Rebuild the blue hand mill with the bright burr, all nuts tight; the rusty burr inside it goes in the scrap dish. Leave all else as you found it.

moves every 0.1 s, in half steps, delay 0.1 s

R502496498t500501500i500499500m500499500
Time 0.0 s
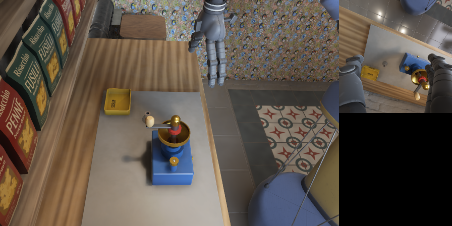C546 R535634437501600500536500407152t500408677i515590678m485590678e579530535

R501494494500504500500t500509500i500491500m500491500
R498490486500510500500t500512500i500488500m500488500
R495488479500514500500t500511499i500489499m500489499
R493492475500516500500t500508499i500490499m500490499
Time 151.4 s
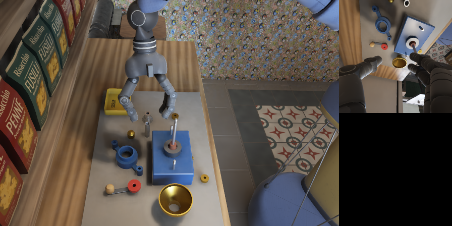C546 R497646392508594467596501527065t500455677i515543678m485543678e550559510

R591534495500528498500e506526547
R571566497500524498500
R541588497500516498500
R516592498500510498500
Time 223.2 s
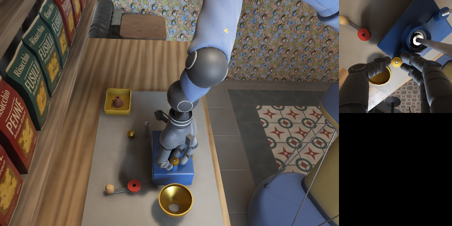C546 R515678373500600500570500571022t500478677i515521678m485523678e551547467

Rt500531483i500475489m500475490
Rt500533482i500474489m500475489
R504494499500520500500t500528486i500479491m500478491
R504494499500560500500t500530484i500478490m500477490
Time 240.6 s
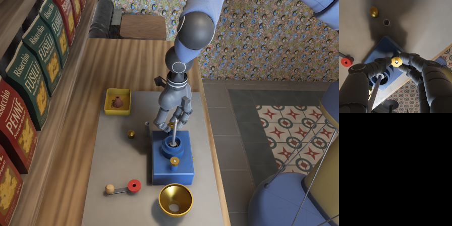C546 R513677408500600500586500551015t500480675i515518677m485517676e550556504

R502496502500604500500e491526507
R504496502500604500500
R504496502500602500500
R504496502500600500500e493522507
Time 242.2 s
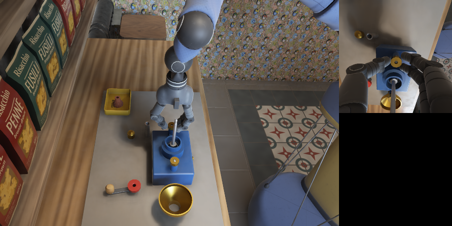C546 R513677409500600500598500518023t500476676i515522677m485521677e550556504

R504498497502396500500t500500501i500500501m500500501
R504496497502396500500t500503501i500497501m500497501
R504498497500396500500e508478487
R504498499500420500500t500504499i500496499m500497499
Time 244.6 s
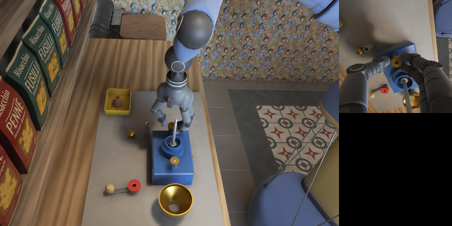C546 R513677409500600501597500475024t500475676i515522677m485522678e549559505

R504496497500398500500t500499500m500502500e507478489
R504498497500396500500i500502500
R504496497500396500500
R504496497500396500500t500505500i500496500m500496500e508478487
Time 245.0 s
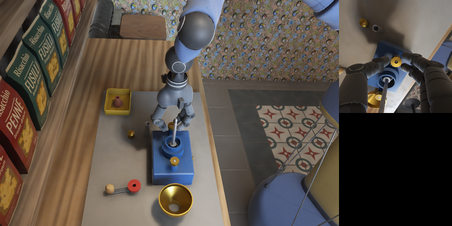C546 R513677408500600500584500555027t500474676i515524677m485524678e552553503

R502496498500396500500
R504496497500406500500m500496500
R504498499500444502500t500504498m500498499
R504498500500480502500t500516493i500489496m500489496
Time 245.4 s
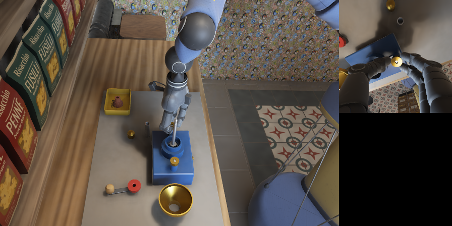C546 R513677408500600500538500592020t500478677i515521678m485521678e553549501

Rt500528486i500479491m500479491
Rt500533482i500475488m500476489
R504496499500510500500i500476489m500476489
R502496498500546500500t500533482i500475489m500475489e482540514
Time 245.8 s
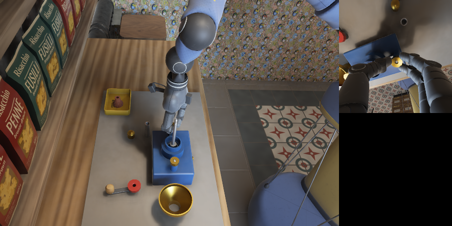C546 R513678408500600500537500593014t500481675i515518676m485518676e553549501

R502496498500582500500t500534481i500474488m500474488
R502496500500598500500t500535481m500473488
R502496500500596500500t500534481
R502496500500596500500i500475489m500474488e496514503
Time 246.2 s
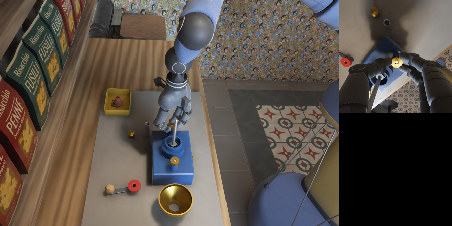C546 R513678408500600500584500554014t500481675i515517676m485518676e550557504

R504496500500600500500t500533482i500476489m500474489
R504496500500602500500e495516507
R504496500498602500500
R504496500500602500500t500532483i500477490m500475489
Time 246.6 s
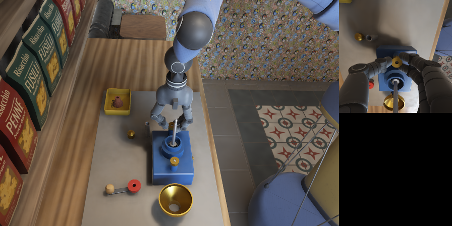C546 R513678409500600500600500494014t500481675i515517676m485518677e550558505

R504496499500600500500e491526507
R504496499500598500500t500530485i500479491m500477490
R504496499500574500500t500515494i500489496m500489496e496512503
R504496499500536500500t500499500i500499500m500500501e500496496
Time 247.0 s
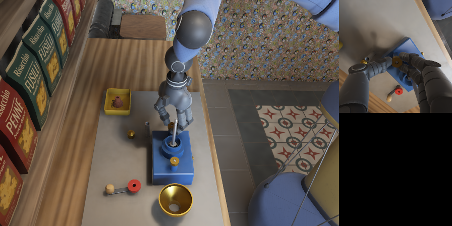C546 R513678409500600500572500431014t500481675i515517676m485518677e548563507

R502496496500484500500t500499500i500501500m500501500
R502496496500438500500t500498500i500503500m500503500e505484491
R500498496500410500500
R500496496500400502500t500500499
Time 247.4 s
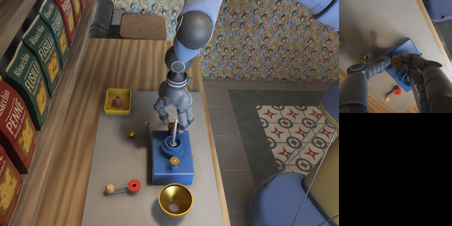C546 R513678409500600500584500446020t500477676i515520677m485521677e549560506

R502496496502400502500e504482486
R502496496502400500500
R502496496500398500500e506478485
R502498498500396500500
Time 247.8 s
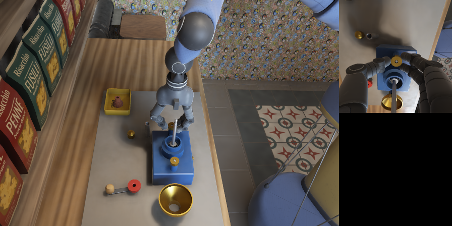C546 R513678408500600501597500525022t500477675i515522677m485522677e551554503

R504498499500396500500t500497501i500503501m500501501e507478489
R504496497500396500500t500501502m500497501
R504496497500396500500e510476487
R504498499500416500500t500503501
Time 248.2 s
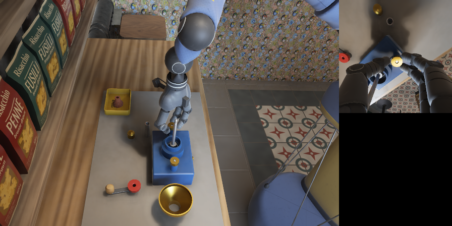C546 R513678408500600500553499585022t500477677i515524678m485520678e553549500

R504496499500456502500t500505498i500496499m500496498
R502496498500506502500t500520490i500483494m500484493e489526511
R500498500500556500500t500531484i500474490m500475489e479550522
R500498502500590500500t500524488i500481493m500479492
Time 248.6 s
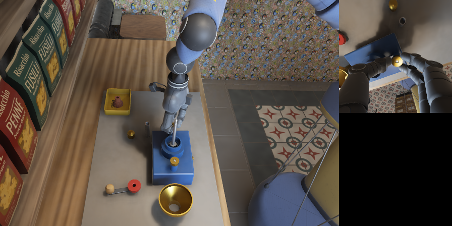C546 R513678408500600500544500590015t500481675i515520677m485517677e553549500

R500496502500604500500t500527486i500478491m500478491
R500496502500604500500t500530484i500476490m500477490e490530513
R502496502500600500500t500531484i500475490e495512505
R501496504500596500500t500530484i500476490m500478490
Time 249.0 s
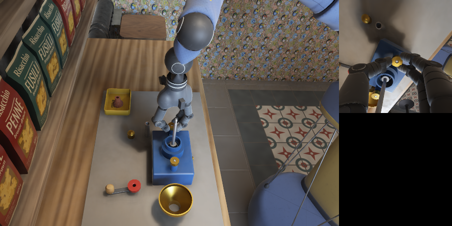C546 R513678408500600500592500538013t500481675i515520676m485515676e550557504

R503496504500594502500t500529485i500477491m500479491e495516507
R503496504500596500500t500528486i500478491m500480491
R504496502500600500500t500527487i500479492m500481492e493524509
R506496503500600500500
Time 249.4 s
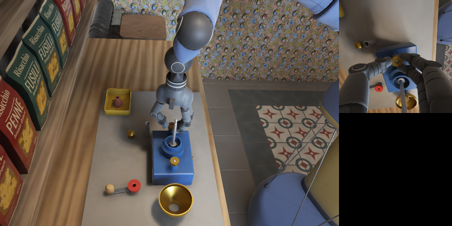C546 R512678408500600500596500471013t500481675i515519676m485515676e549559505

R506496503500596500500t500521490i500483494m500485494e493522507
R506496501500564500500t500509497i500494498m500494498
R506496501500522500500t500499500i500501500m500501500
R506496499500470500500t500498500i500502500m500502500
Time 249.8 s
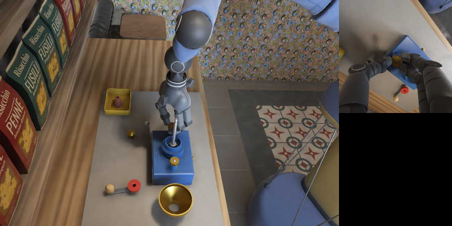C546 R513678409500600500567500426016t500480676i515520677m485516677e548563507

R504498499502428500500t500498500i500503500m500503500
R504498499502404500500e503482488
R502498498500400500500t500500499
R502496496500400500500t500500499i500499500m500500499e505480489
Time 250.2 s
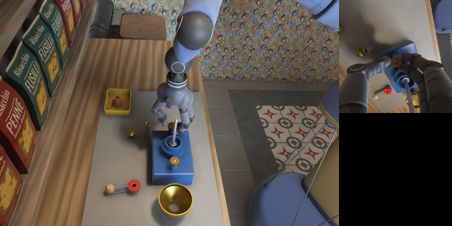C546 R513678409500600500595500468022t500477676i515523677m485520677e549561506

R500496496500398502500
R502496496500396502500e508478487
R504498497500396500500
R504496497502396500500t500500501i500499501m500503501
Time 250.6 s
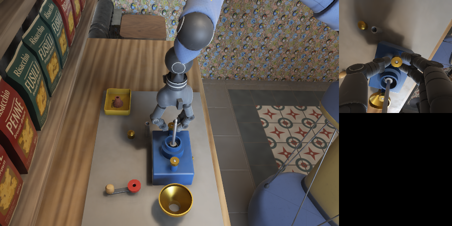C546 R513678408500600500588500548021t500477675i515522677m485520676e551554503

R504496499502398500500t500501502i500498501e506478485
R504496499500398500500i500497501
R504496497500426500500i500499500m500500501
Rt500517493i500486495m500486496
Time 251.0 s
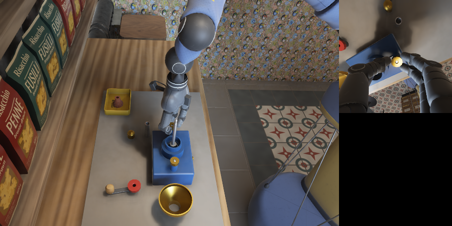C546 R513678408500600501538499592022t500477677i515521678m485522678e552550500

R502496498500522502500t500532483i500475489m500474490
R500496500498570500500t500531482i500474488m500476489
R500496502498596500500t500527487i500477490m500481492
R500494502500604500500t500522490i500479492m500484494
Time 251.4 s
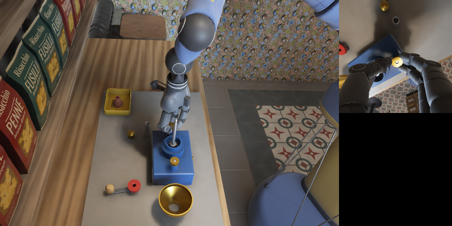C546 R513678408500600500570500572014t500481675i515519677m485517676e551554503

R502494502500604502500t500526488i500477491m500482493
R502496502500604500500t500525488i500478491e491528511
R502496502500604500500t500524489m500484494
R504496500500602500500t500523489i500480492m500485494
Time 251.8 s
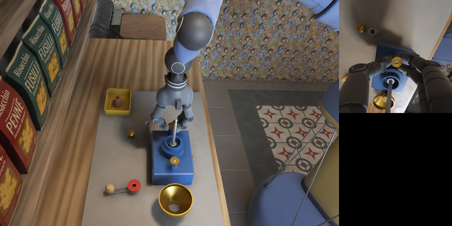C546 R513678408500600500600500505014t500481676i515518677m485517677e549559505

R504496500500600500500t500521491i500482493m500486495e493524509
R504496500500600500500m500487495
R506496501500600500500t500520491i500483493
R506496501500578500500t500510496i500491497m500493498e495516505
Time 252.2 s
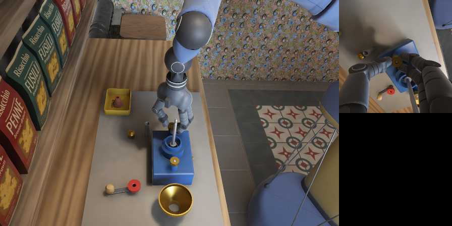C546 R513678409500600500578500437015t500480676i515518677m485517677e548564507

R504496500500538500500t500501500i500500501m500499500e500496498
R504496499500488500500t500499500i500501500m500501500e508470487
R502496498500442500500t500498500i500503500m500503500
R502496498502412500500t500497499i500503499m500504499e508472487
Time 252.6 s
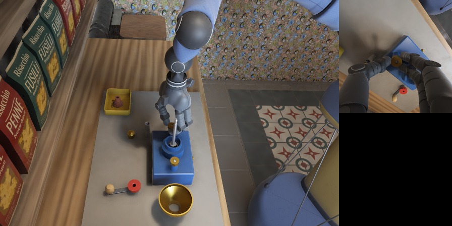C546 R513678409500600500578500438020t500477676i515520678m485519677e549560506

R500498498500404502500
R502496496500406502500
R502498496500406500500i500502500m500502500
R502496496502400500500t500500501m500502501
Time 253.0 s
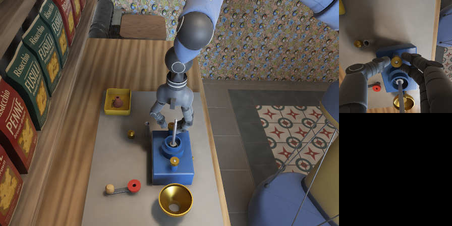C546 R513678408500600500600500502024t500475675i515523677m485522676e550556504

R502496496502398500500t500499501i500502501
R504496497500396500500m500502502
R504496497500396500500t500504500i500496500m500497501
R504498499500396502500i500495500e508478487
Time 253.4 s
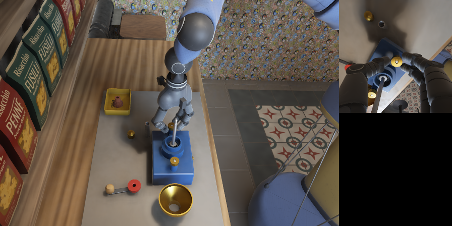C546 R513678408500600500578500562027t500475676i515525678m485524678e551553502

R504498497500406500500t500504500i500495500m500495500
R504496499500442500500t500504499i500497499m500496499
Rt500519492i500486494m500486494
Rt500530484i500475489m500477489
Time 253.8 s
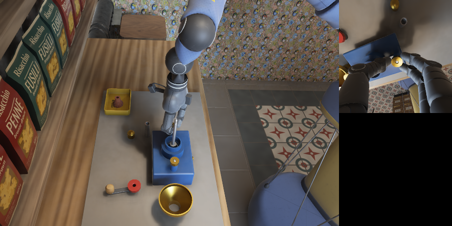C546 R513678408500600500535500594017t500480676i515520677m485519678e553549500

Rt500524489i500482493m500482493
R504496499500510500500t500517492i500487495m500487495
R502494498500546500500e489530511
R502494500500582500500t500518492i500486495m500486495
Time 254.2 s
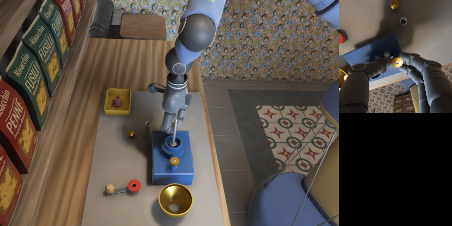C546 R513678408500600500547500588015t500481675i515519677m485518677e552551501

R502496500500602500500t500522489i500483493m500483493
R502496500500604500500t500527486i500480491m500479491e489528511
R504494500500604500500
R504494500500606500500t500527486i500479491
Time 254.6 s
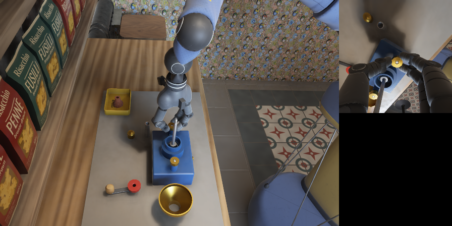C546 R513678408500600500590500543015t500481675i515518677m485518677e550556503

R504494500500604500500t500528486m500479491e491530511
R504494500500602502500
R506494499500600502500e493522507
R506494499500600500500
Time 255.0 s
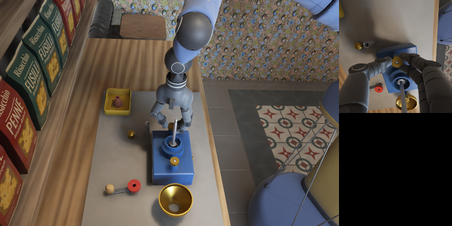C546 R513678409499600500593501463014t500481675i515518676m485518677e548562506

R506494499500596500500t500523489i500484494m500483493e493522505
R504494497500566500500t500509497i500494498m500493498e498508502
R504494497500524500500t500499500i500501500m500501500e502492496
R502494496500470500500t500498500i500502500m500502500
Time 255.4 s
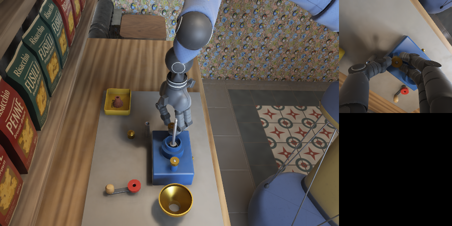C546 R513678409500600501567501425017t500479676i515519677m485519677e548563506

R502496496500426500500t500498500i500503500m500503500e505482493
R500498496500406500500
R500498496500402500500t500500499
R502498496500400500500e505482489
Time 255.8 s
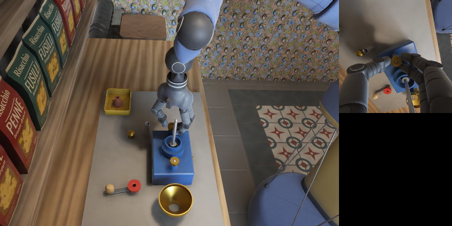C546 R513678408500600500597500476022t500477676i515522677m485521677e549559505

R502496498500398500500
R504496497500396500500
R504496497500396502500e506478487
R504498497500396502500t500500502i500499501m500498501
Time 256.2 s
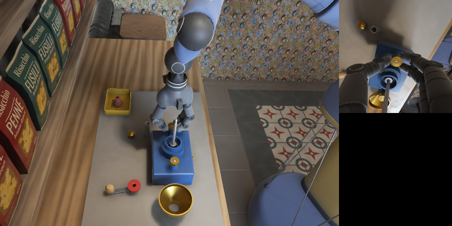C546 R513678408500600500588500548022t500477675i515522677m485521677e551553502

R502496496500398500500t500501502i500498501m500497501
R504496499502398500500t500502501i500502501e508478485
R504496499500426500500t500509496i500493497m500493497
Rt500523489i500481493m500482492
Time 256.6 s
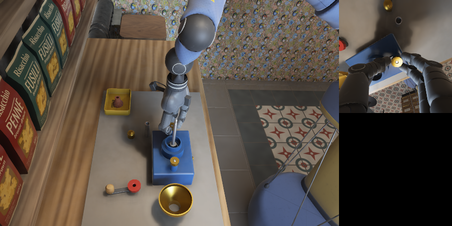C546 R513678408500600500538500592019t500479676i515522678m485519678e553548500

R502498500500522500500t500531483i500473489m500474488e486536514
R500496500500570502500t500525488i500479492m500480492
R500496500500596500500t500522490i500481493m500481493
R500496500500604500500
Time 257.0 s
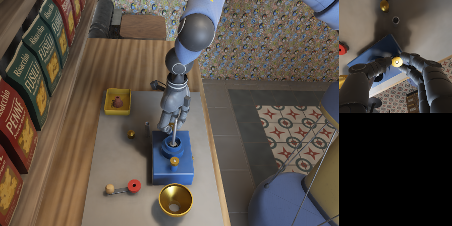C546 R513678408500600500563500578015t500481675i515520677m485518677e551553502

R502496500500602500500t500526487i500478491m500478490e491522505
R502496502500598502500t500529485i500476490m500477489e497510506
R504496500500594502500t500528486i500477491m500477490
R504496500500594500500m500478491e493522509
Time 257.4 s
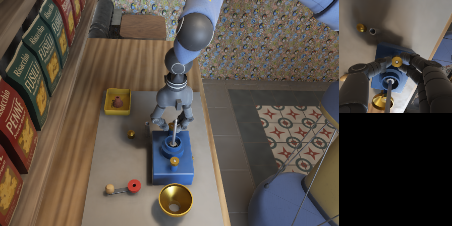C546 R513678408500600500600500508015t500481675i515519677m485517677e550558504

R504496502498596500500
R504496500500598500500t500527487i500479491m500479491
R506496501500600500500t500526487m500479491e493524507
R506496501500588500500t500517493i500486495m500487495
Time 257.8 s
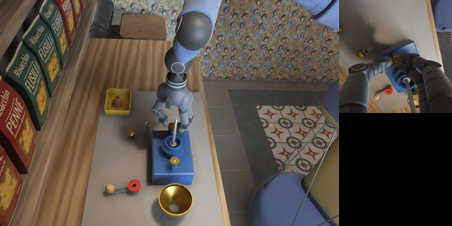C546 R513678409500600500586500449015t500481675i515519677m485517677e548562506

R506496499500552500500t500504498i500497499m500497499e498504500
R504496499500506500500t500499500i500501500m500501500e503488494
R504496497500454500500t500499500i500502500m500502500e505480491
R502496498500418500500t500498500i500503500m500503500
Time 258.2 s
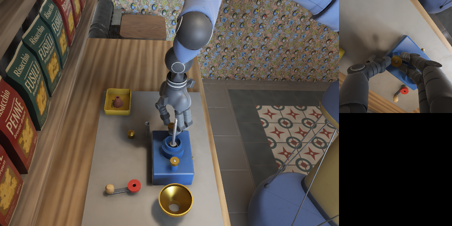C546 R513678409500600500575500434020t500478676i515521677m485519678e549561506

R500496496500402500500
R500498496500400500500t500500499m500502500e503482488
R502498496502400502500
R504496497500398502500m500502500
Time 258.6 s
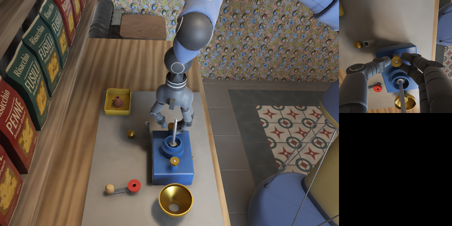C546 R513678408500600500600500491023t500477675i515523677m485521678e550558504

R504496497500396500500t500499501i500501500m500503500e507480489
R502498498500396500500t500498501
R504498497502396500500t500502502i500497501m500496501e508476483
R504496497500398500500t500503501m500496501
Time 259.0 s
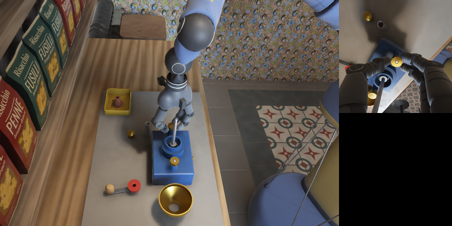C546 R513678408500600500579500561025t500476676i515523677m485524678e552552502

R504496499500404500500t500504500i500496500m500496500e508478487
R504496499500438502500t500503499i500498499m500498499
R502496498500482502500t500510495i500492496m500492496
R502498498500538500500t500518492i500486494m500486494e482546518
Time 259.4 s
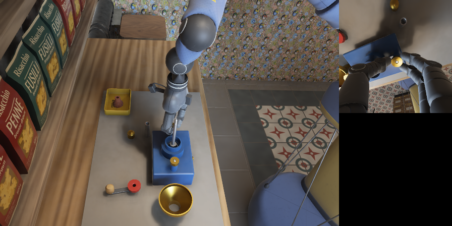C546 R513678408500600500536500593019t500479676i515521678m485520678e554547499

R500496500500580500500t500515493i500487495m500488495
R500496502500600500500t500518492i500484494m500486495
R500496500500604500500t500524488i500480492m500482493
R502496500500602500500t500529485i500476490m500478491e493520507
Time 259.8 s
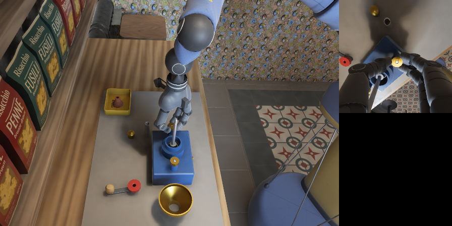C546 R513678408500600500585500553015t500481675i515520677m485517676e550557503

R502494502500598500500t500530484i500475489m500478490e498506504
R504494502500594500500m500479491
R504496502500594500500t500529485i500477490m500481491e493522511
R504496502500596502500t500528486i500478491m500482492
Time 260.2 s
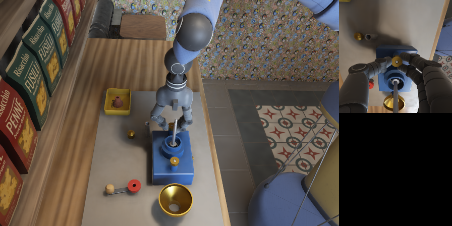C546 R513678408500600500600500495014t500481675i515519677m485516676e550558504

R506494503500598502500t500527486e493524509
R506496501500600500500m500483492
R506496501500578500500t500514494i500489496m500491497
R506494499500540500500t500501500i500500501m500500501
